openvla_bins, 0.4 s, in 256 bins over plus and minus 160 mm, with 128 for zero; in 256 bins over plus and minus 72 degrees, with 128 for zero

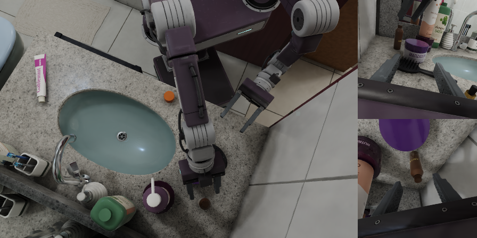R 73 209 828, 11 68 72, 97 -22 6, 64. L 181 9 951, -63 77 -9, -77 -61 15, 70. Camera 1005, 0 -24 -97

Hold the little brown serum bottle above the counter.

132 147 149 128 128 128 148 128 128 128 128 128 128 162
